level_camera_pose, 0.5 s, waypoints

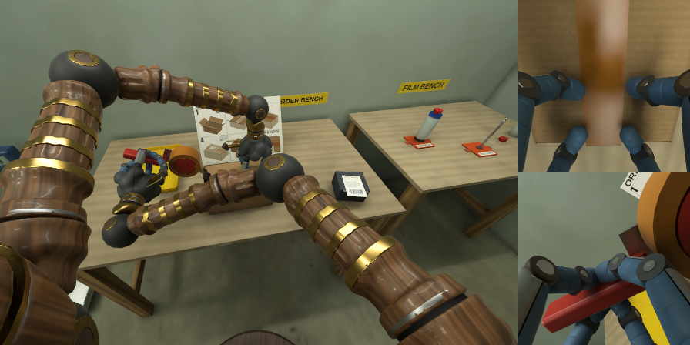R -378 476 549, -14 1 99, -23 97 -4, 17, tips 0 -18 174, 15 -14 173, 0 18 174, -15 14 173. L -12 608 616, -1 100 1, -83 -1 56, 67, tips 0 47 177, 41 0 176, 0 -40 176, -41 0 176. Base. Head 9 45. Camera 728, 0 71 71, 100 0 0
R405619387486501599477597496017t500500500i500500500m500500500r500500500 L497652404499600501417499556067t500500500i500500500m500500500r500500500 B500500500 E500500

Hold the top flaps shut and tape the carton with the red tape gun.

R405619387486500599486599498002t502515490i485528490m491479486r516471489 L497652404499600500417499556086t500505503i512499503m499487504r488499503
